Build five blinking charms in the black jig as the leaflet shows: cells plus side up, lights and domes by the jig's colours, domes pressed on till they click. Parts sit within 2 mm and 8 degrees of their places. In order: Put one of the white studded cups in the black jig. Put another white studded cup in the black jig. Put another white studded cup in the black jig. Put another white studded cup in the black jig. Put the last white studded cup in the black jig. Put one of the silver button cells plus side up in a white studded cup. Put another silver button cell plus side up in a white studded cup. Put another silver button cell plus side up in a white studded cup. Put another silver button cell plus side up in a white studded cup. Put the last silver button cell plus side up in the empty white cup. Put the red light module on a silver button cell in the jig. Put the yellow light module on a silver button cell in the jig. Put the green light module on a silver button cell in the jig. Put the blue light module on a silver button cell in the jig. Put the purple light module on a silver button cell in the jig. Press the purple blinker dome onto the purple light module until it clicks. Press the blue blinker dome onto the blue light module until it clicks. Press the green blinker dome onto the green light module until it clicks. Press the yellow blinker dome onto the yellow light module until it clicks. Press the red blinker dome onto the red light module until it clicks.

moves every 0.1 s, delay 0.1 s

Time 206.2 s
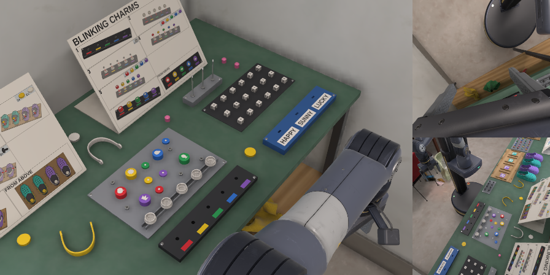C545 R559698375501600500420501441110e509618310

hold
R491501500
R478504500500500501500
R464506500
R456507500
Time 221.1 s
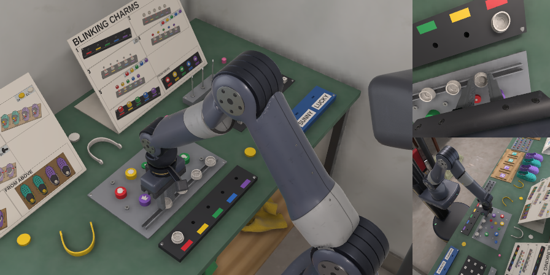C545 R473762449501600499437500422026e516640415

R503487498
R511487492
R520492484
R529496478
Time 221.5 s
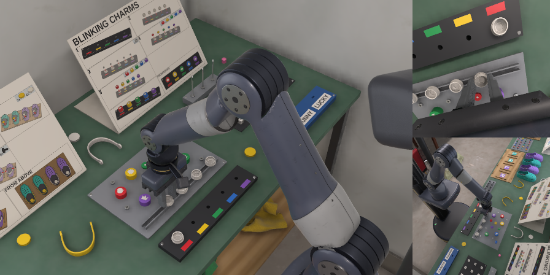C545 R475758448501600499437500422026e519637413

R534499474
R530502478
R521505484
R511504492
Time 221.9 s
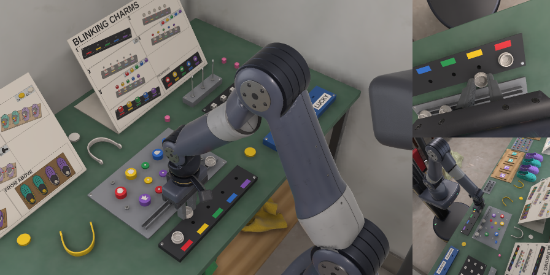C545 R488758438501600500437500422026e525631408

hold
hold
hold
hold
R500504500
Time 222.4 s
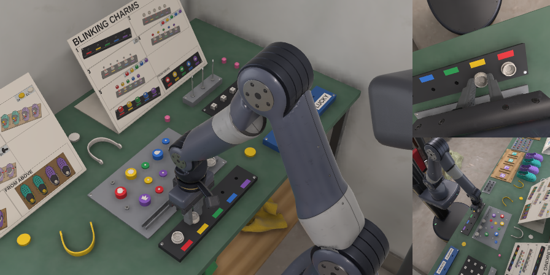C545 R490759436501600499437500422026e526630407

R500508500
R500508500
R501507500500500500510
hold
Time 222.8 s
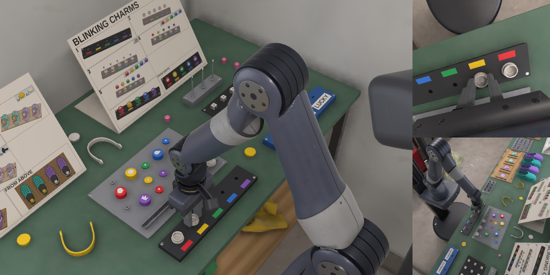C545 R490762436501600499437500422026e524632409

hold
hold
hold
hold
R501495500
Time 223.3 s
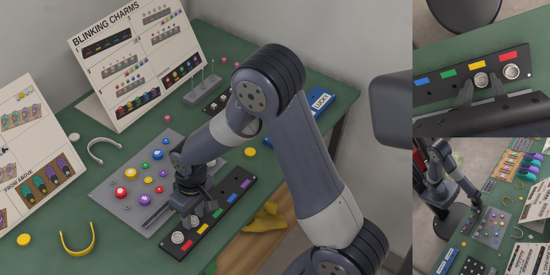C545 R490763436501600499437500422036e524632409

R500489501
R498487508
R495489518
R492493528
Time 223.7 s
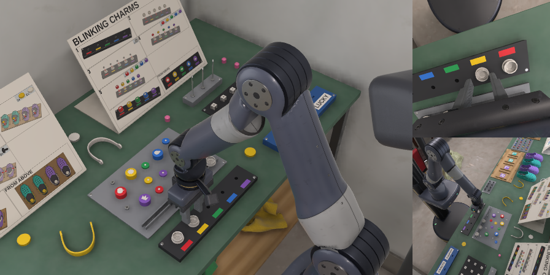C545 R489759438501600499437500422036e526631408

R490497535
R489500537
R489500536
R491501529
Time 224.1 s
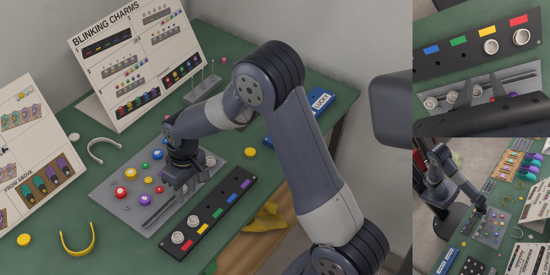C545 R485758453501600499437500422036e524634415

R494501521
R498501510
R500500503
hold
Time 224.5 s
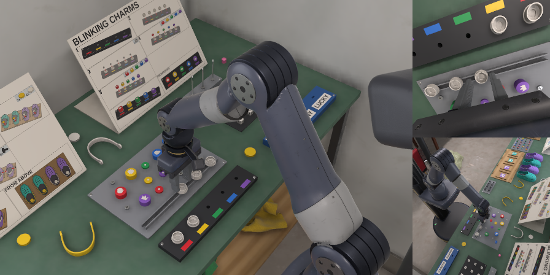C545 R483758461501600499437500422036e522638420

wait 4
R501499499
hold
hold
R500500499
hold
R501503500
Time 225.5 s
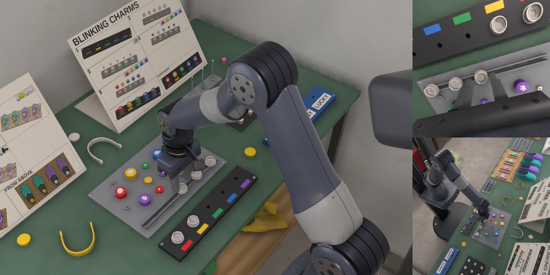C545 R483758461501600499437500422036e522638420

R501508500500499501500
R501510500
R501507500500500500500
R501504500
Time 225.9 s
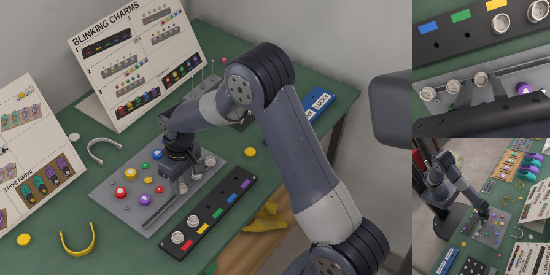C545 R483762461501600499438500422036e521640421

hold
hold
R500499499500500500486
hold
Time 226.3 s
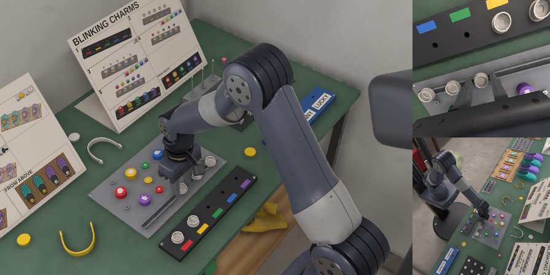C545 R483763461501600499438500422036e521640422

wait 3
R501499500500500500494
hold
hold
R501493500
R503487498
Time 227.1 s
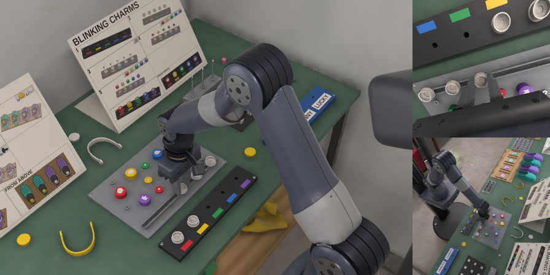C545 R483762461501600499438500422026e521640421

R511488492
R520493484
R529496477
R534499474
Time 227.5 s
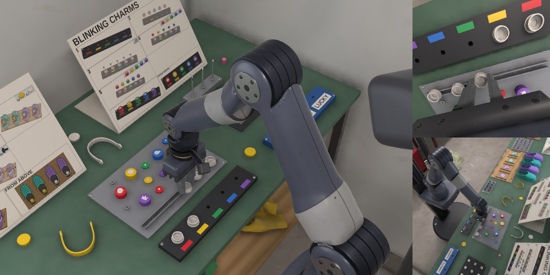C545 R487758457501600499438500422026e525636418

R530502477
R521504484
R511503492
hold
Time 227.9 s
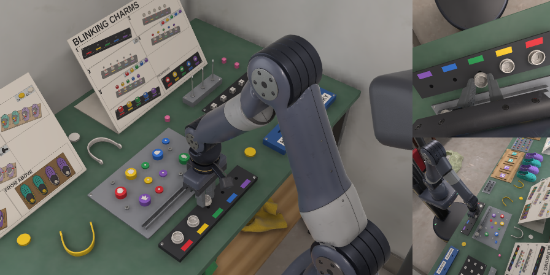C545 R499759448501600499438500422026e530631414

hold
R500500500
hold
hold
R501504500
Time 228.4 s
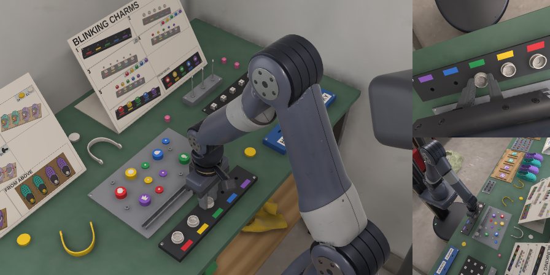C545 R500759447501600499438500422026e531631414

R501508500
R500509500
R500507500500500500510
hold
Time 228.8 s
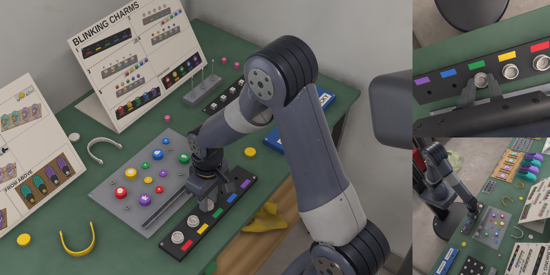C545 R499763447501600499438500422026e529632415

R501500500
hold
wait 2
R500495500
R500490501
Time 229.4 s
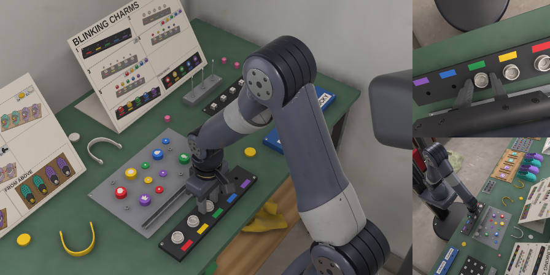C545 R500763447501600499438500422036e529633416

R498487508
R495488518
R492493528
R490498535
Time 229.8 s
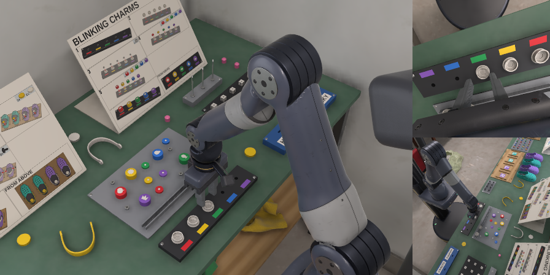C545 R498758451501600499438500422036e531631415

R489500537
R489500536
R492501529
R494501521
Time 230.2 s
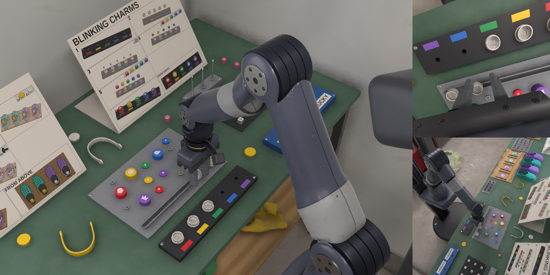C545 R494758467501600499438500422036e528637423

R498501511
R500500503
hold
hold
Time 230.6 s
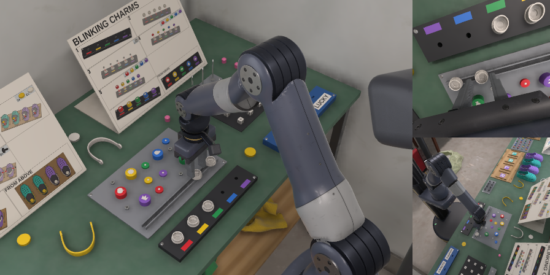C545 R492759473501600499438500422036e527640426

R500505499
R500510499
R500509500
R501505500
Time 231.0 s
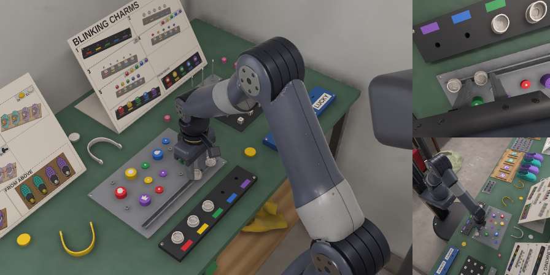C545 R492761473501600499438500422036e526641427

R501502500
hold
hold
R500499499500500501485
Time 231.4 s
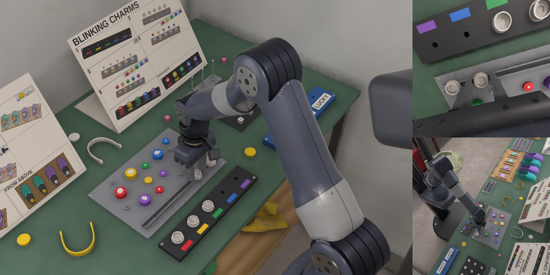C545 R492762473501600499438500422036e526642428

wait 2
R501500500
hold
R501500500500500500494
hold
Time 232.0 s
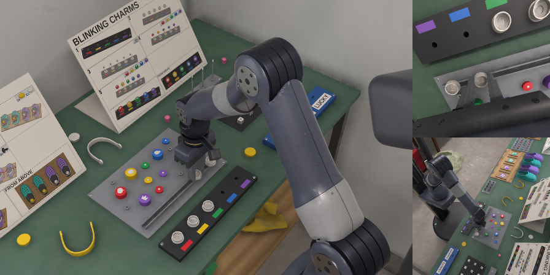C545 R492762473501600499438500422026e526642428

hold
R501493500
R502487498
R510488492
R521493484
R530496477
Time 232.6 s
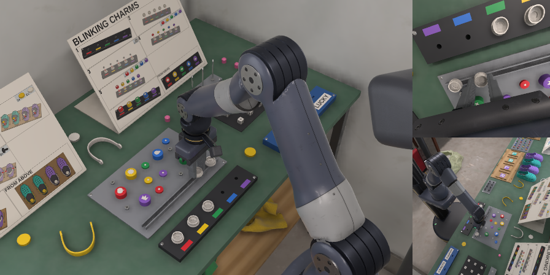C545 R494759471501600499438500422026e528639425

R533499474
R529502477
R521504483500500499500
R511503492
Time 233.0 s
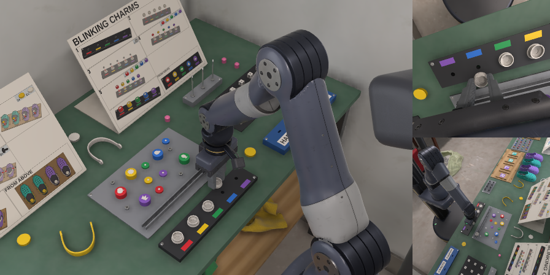C545 R506758461500600499438499422026e535632420

R504501497
hold
R500500500
hold
hold
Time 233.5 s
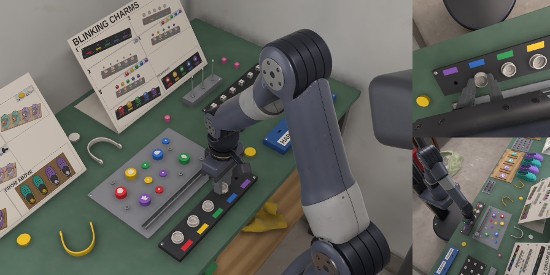C545 R509759459501600499438500422026e535632420

R501504500
R501508500
R500508500
R500506500501500500510
R500504500
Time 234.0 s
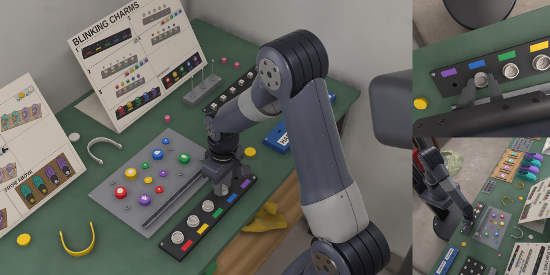C545 R509762459501600499438500422026e534633421

hold
hold
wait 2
R501494500
R500489501
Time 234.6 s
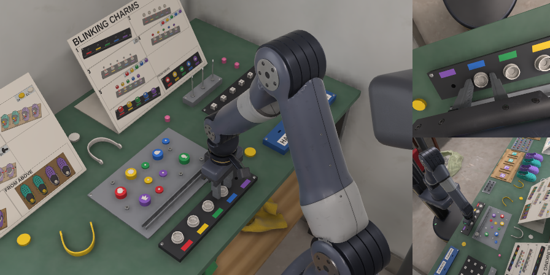C545 R509763459501600500438501422036e534634422

R498487508
R495489518
R492493528
R490498534
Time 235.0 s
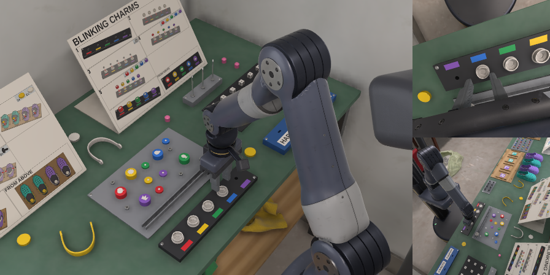C545 R508758463501600500438501422036e535633421

R489500537
R490500536
R492500530500500501500
R494501521
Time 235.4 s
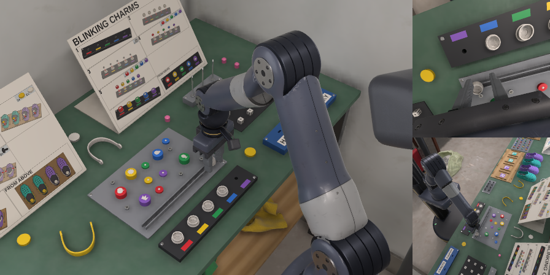C545 R503758479501600500438501422036e533639429

R497501511
R499500503
hold
hold
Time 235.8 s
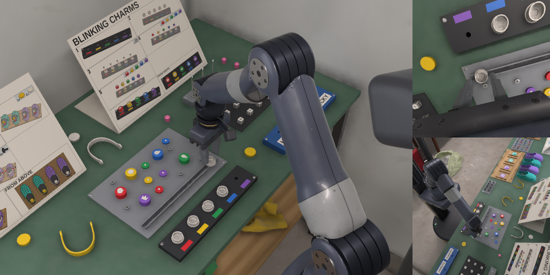C545 R502758485501600499438500422036e532642432

R501505499
R501510499
R501510499
R500506499
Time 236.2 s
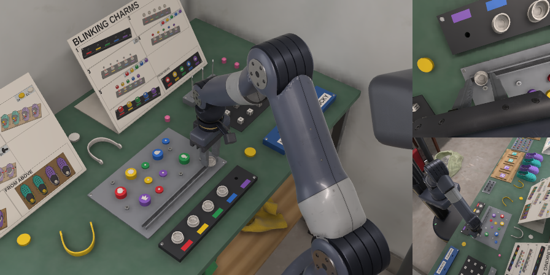C545 R502761485501600500438500422036e532643433

R500502499
hold
R501499500500500500486
hold
hold
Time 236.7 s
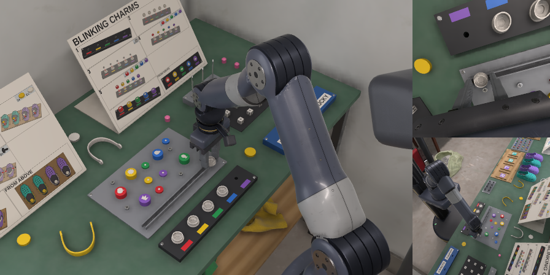C545 R502762484501600500438500422036e531644434

hold
hold
R500500499500500500494
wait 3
R501493500
R503487498
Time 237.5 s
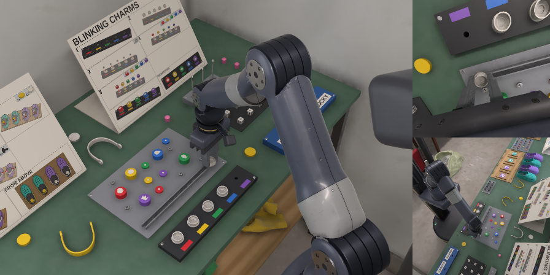C545 R501762484501600500438500422026e531644434

R511487492
R520493484
R529497477
R533499474
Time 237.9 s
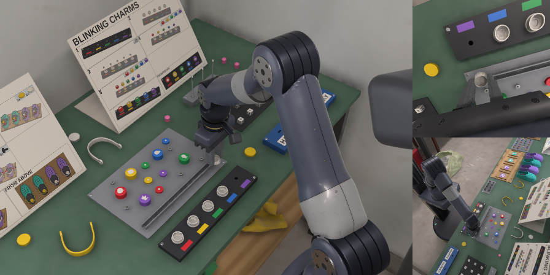C545 R506758481501600500438500422026e534639430

R529502478
R521504484
R510503491
R503501497
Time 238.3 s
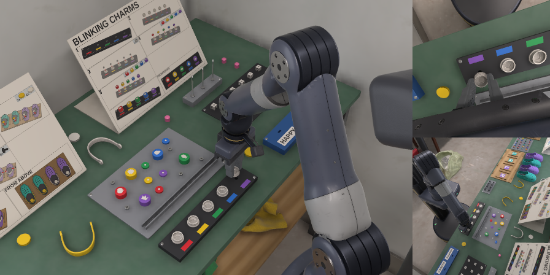C545 R518759472500600500438500422026e540634426

hold
hold
hold
hold
R501504500
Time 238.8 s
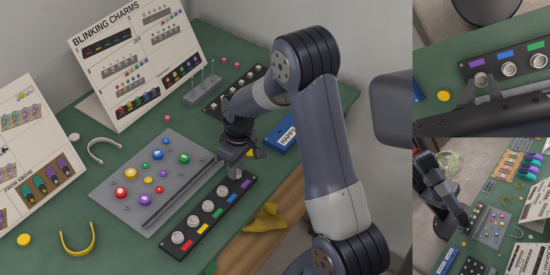C545 R518759471501600499438500422026e540634426

R501508500
R500508499
R500506499500500500510
R501504499
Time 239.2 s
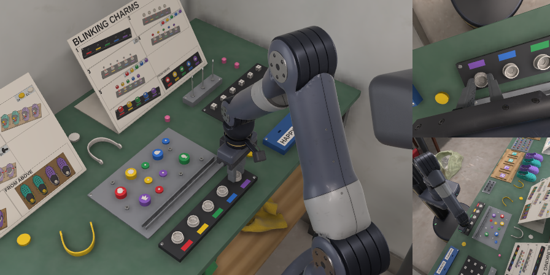C545 R518762471501600499438500422026e540635427

hold
hold
R500499500
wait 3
R500495500
R499489501500500500483
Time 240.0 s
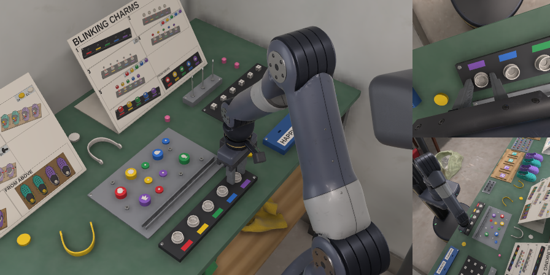C545 R518763471501600499438500422036e539636428

R492487506
R484488512
R475492520
R469497525
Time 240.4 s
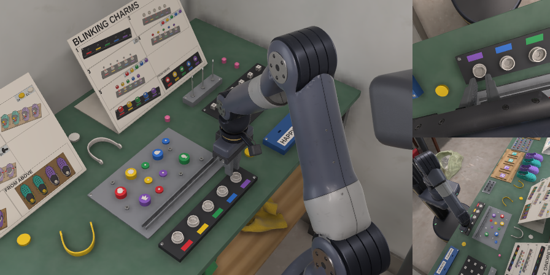C545 R515758474501600499438500422019e539635426

R465500527
R466501526
R473504520
R483507514
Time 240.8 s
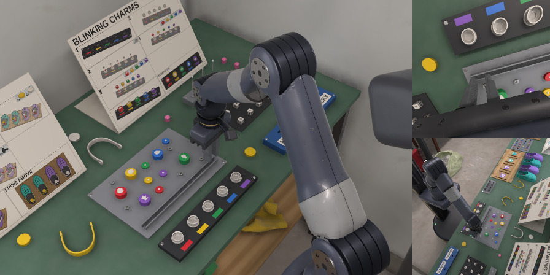C545 R500758485501600499438500422019e531642432

R492505507
hold
hold
hold
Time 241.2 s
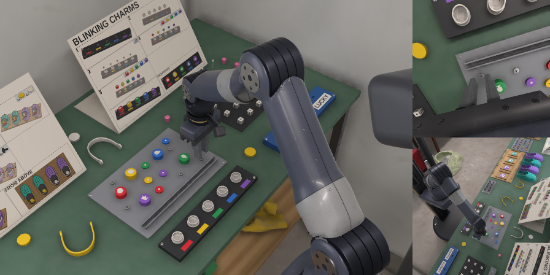C545 R496760489501600499438500422019e529646435

R500507500
R500514500
R501514499
R501508499
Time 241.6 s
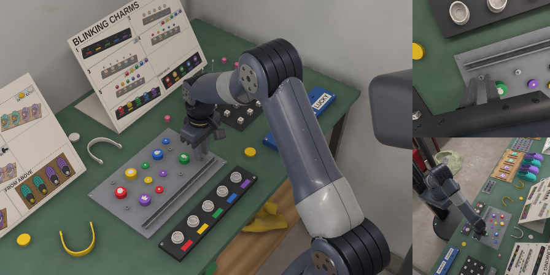C545 R495763489501600499438500422019e528648436

hold
hold
R501500500501501500490
hold
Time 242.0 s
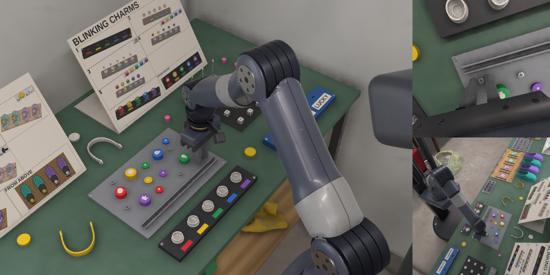C545 R495765489501600499438500422019e527649437

R501499499500500500500
R500499499500500500497
R500499499500500500500
R501499499500500500497
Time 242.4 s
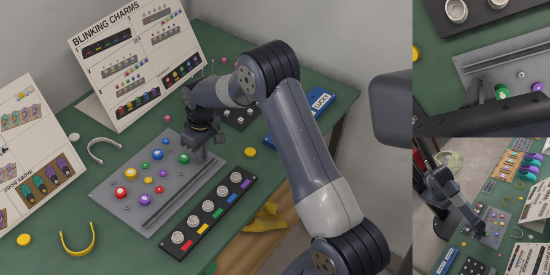C545 R495765489501600500437501422011e527649437

R501499500
hold
hold
R501489499
R502479498
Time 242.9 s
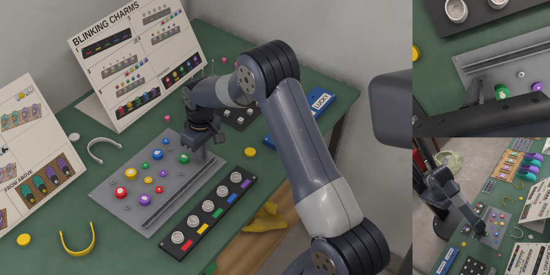C545 R496765489501600500437501422010e527649437

R509480493
R518487486
R526492479
R532497475
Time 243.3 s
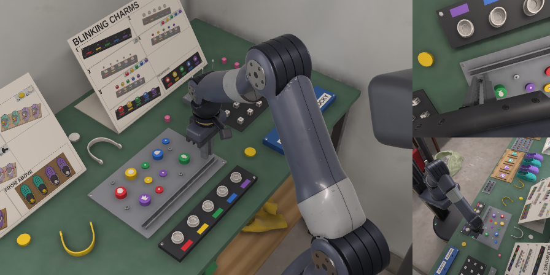C545 R501758485501600500437501422010e531643433

R535499473
R533500474
R527502478
R519504484
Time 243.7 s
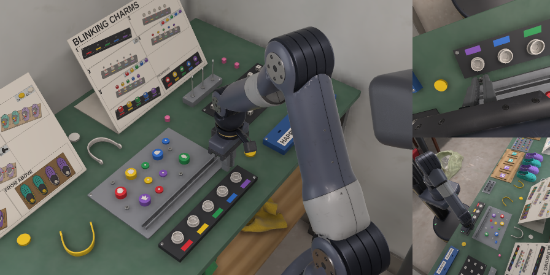C545 R515758474501600500437501422010e538635427

R510503492
hold
hold
hold
hold
